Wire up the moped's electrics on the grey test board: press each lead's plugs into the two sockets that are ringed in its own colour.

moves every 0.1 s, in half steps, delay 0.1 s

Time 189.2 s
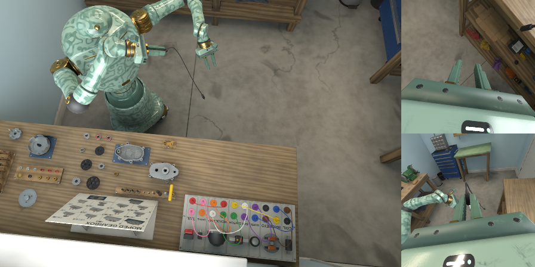C570 R462744434590538520522500402011e369765382 L517831470529582450414500449030e485796567

B502504497
B502505497
B503506497
R498498501 B503507497
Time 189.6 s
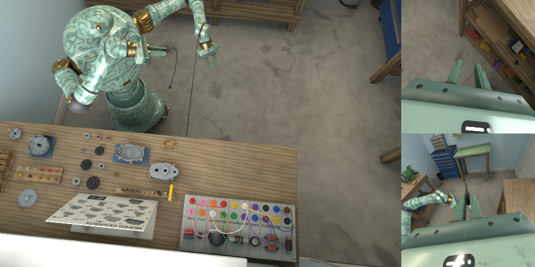C570 R463744434591538519521500402011e370765382 L519831469529582450413500450030e488796566

B504507496
B504507495
B505508495
B505509495
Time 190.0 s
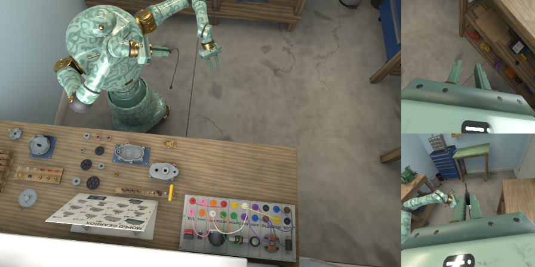C570 R466744433591538518520500402011e372765383 L523831467528582450413500451030e492796565

B505509495
B505509494
B505510494
B505510494
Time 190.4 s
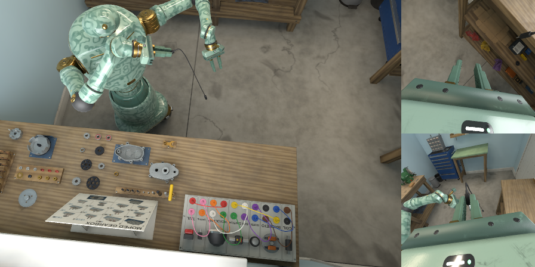C570 R469744432591538517518500402011e374765384 L526831466527582449412500452030e496796564

B505510494
B505510494
B505510495
B505509495
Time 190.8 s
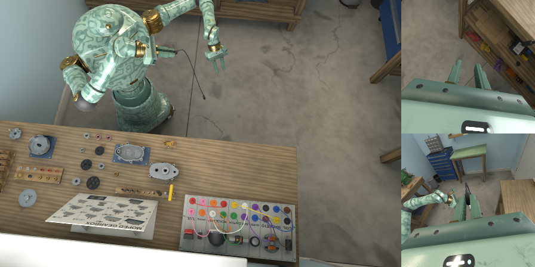C570 R473744431591538515516500401011e377765385 L531831464527582449411500454030e503796563

B505509495
B505509495
B505508495
B504507495
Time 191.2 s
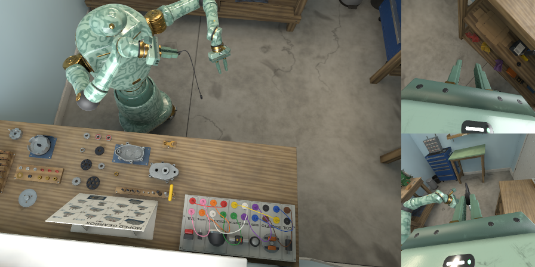C570 R476744431592538514515500401011e379765385 L534831463526582449411500455030e507796562

B504507496
B503506496
B503505497
B502504497
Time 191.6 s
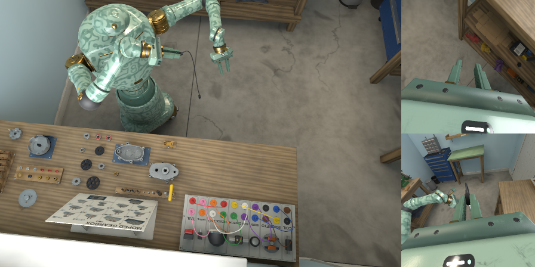C570 R478744430592538513514500401011e381765386 L537831461525582448410500456030e512796561

B502504498
hold
B501502499
hold
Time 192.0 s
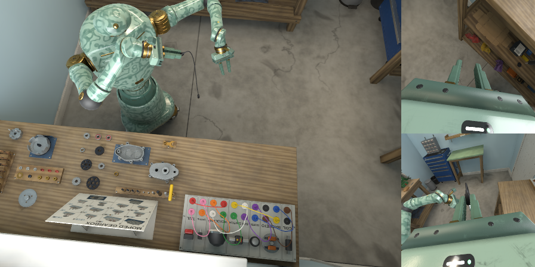C570 R479744430592538513514500401011e382765386 L538831461525582448410500457030e513796560

hold
hold
B500501500
hold
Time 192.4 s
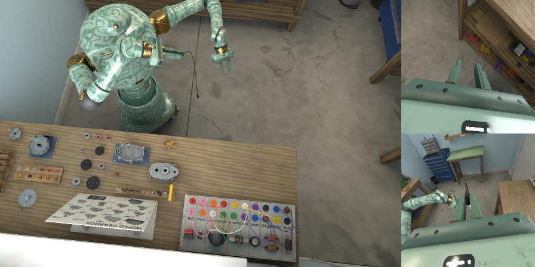C570 R479744430592538512513500401011e382765386 L538831461525582448410500457030e513796560

B501501499
B502502499
B502502498
B501502498
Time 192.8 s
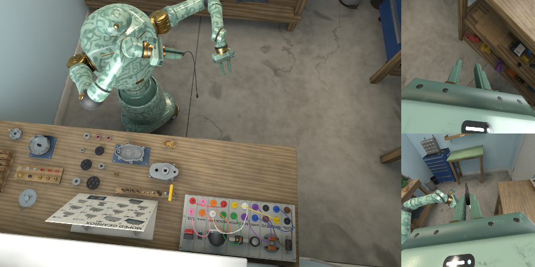C570 R480744429592538512513500401011e383765386 L539831460525582448410500457030e514796560

B501503499
B501503499
B502503498
B502504498
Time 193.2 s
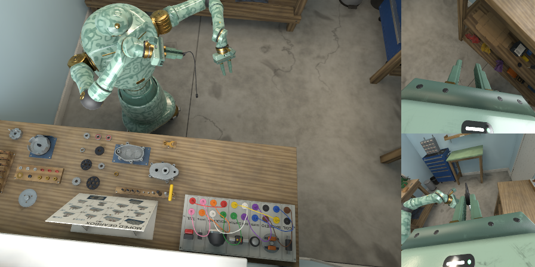C570 R481744429592538512513500401011e383765386 L540831460524582448409500458030e516796559

B502504498
B502504497
B502504497
B502504497
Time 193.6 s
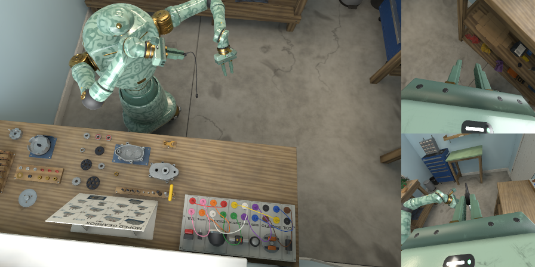C570 R482744429592538511512500401011e384765387 L541831459524582448409500458030e518796559

B503504498
B503505498
B503505497
B502505497
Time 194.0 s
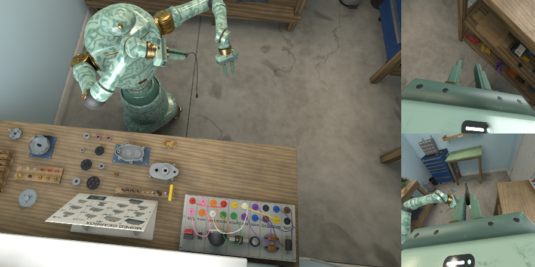C570 R484744428592538510511500401011e386765387 L543831458524582448409500459030e520796558

B502505497
B503505497
B503505497
B503505497
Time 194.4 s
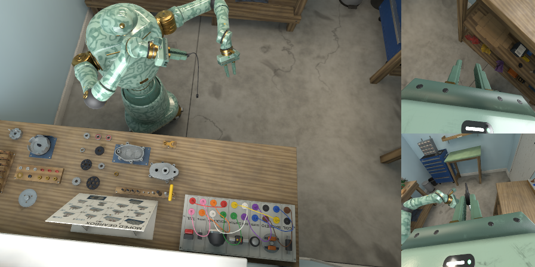C570 R485744428592538510510500401011e387765387 L545831457523582447409500460030e523796557

B503505497
B503505497
B502505497
B502505497
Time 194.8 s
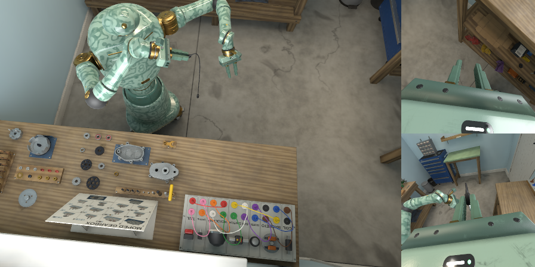C570 R487744427592538509509500400011e388765387 L547831456523582447408500460030e526796556

B502505497
B503504498
B503504498
B502504498
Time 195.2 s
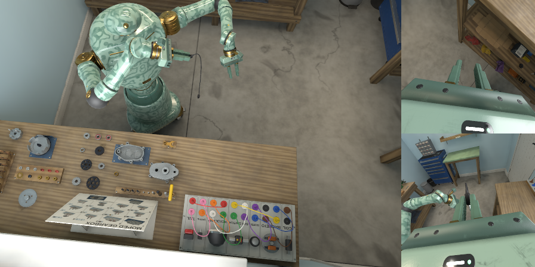C570 R489744427592538508509500400011e390765388 L549831455522582447408500461030e528796556

B502504497
B502504497
B502504498
B502504498
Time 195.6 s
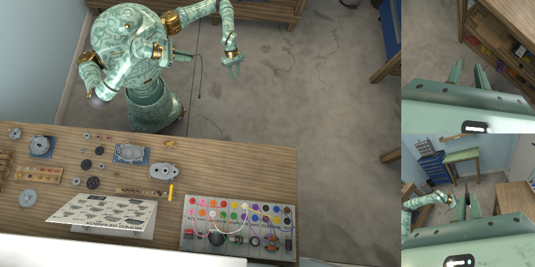C570 R490744426592538507508500400011e391765388 L550831454522582447408500462030e531796555

B502503498
B501503498
B501502499
B501502499
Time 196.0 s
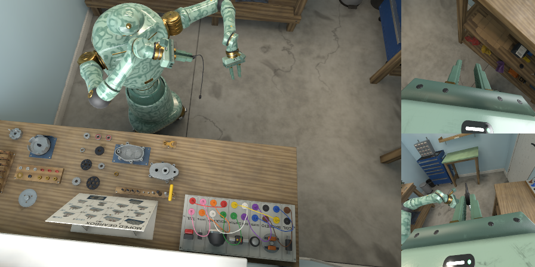C570 R491744426592538507507500400011e392765388 L551831453522582447407500462030e533796554

B501502499
B501502499
hold
B501501499
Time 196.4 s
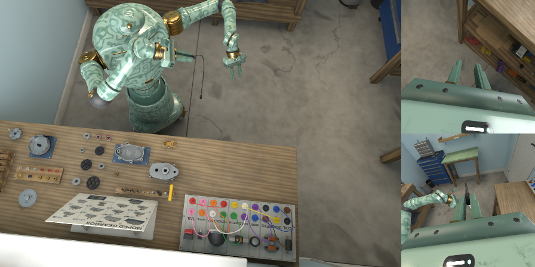C570 R492744426592538507507500400011e392765388 L552831453522582447407500463030e534796554

hold
hold
B501502499
B502505497
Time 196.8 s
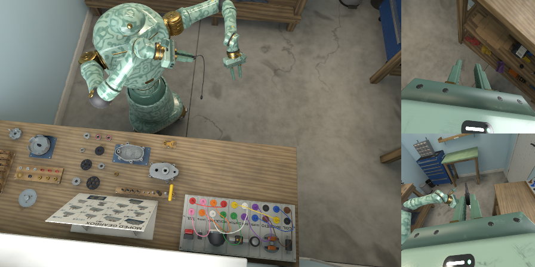C570 R492744425592538507507500400011e392765388 L552831453522582447407500463030e534796554

B505509495
B507513492
B510518490
B512522487
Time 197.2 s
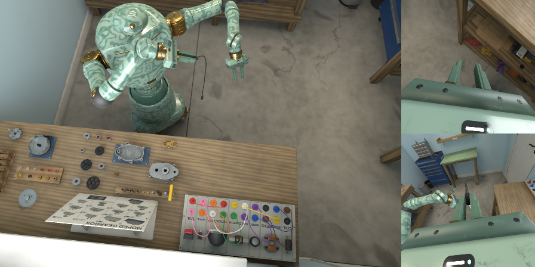C570 R496744424593538504505500400011e396765389 L557831450520582446406500465030e541796551

B514525485
B516529483
B518532481
B520536479
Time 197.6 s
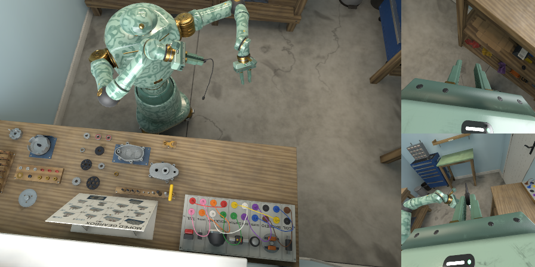C570 R506744420593538500500500400011e404765390 L568831443518582445405500469030e557796545

B522539477
B523542475
B525544473
B526546472
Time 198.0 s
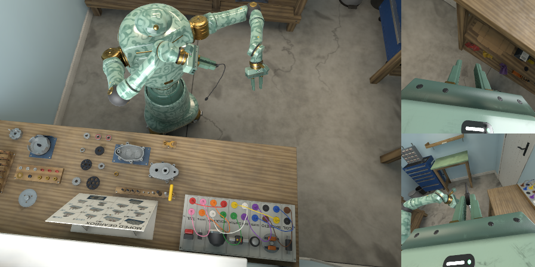C570 R517744415592538494494500400011e412765391 L581831434514582444403500475030e573796538

B528548471
B529550470
B530552469
B530553468
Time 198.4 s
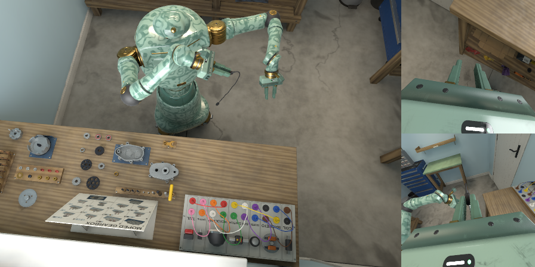C570 R535744404591538485484500401011e429765391 L600831417509582443401500485030e605796519

B531555467
B531555467
B532556467
B532556467
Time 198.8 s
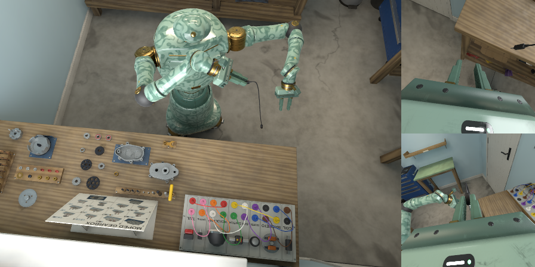C570 R551744393590538477475500403011e445765389 L617831399503582443400500494030e632796501

B532555467
B531554467
B531554468
B530553468
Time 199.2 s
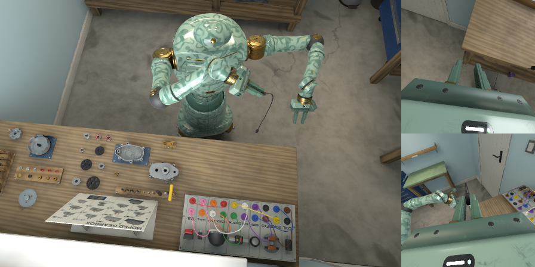C570 R565744381587538469467500406011e456765387 L631831382498582442400500503030e651796485

B529551469
B528550470
B527548472
B526545473
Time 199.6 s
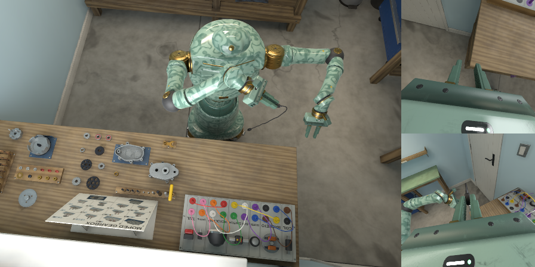C570 R578744368584538461458500409011e471765384 L644831363493582443401500512030e674796463

B525543474
B523540476
B521537478
B519534480
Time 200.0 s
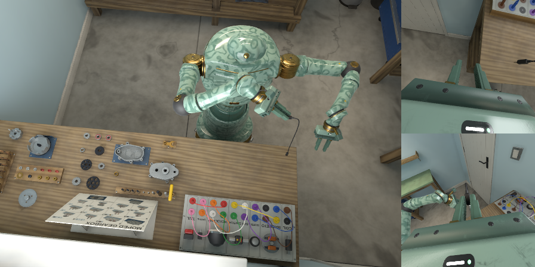C570 R588744356581538455452500412011e482765379 L653831346489582444402500519030e691796443

B517531482
B515527484
B513523486
B510520488
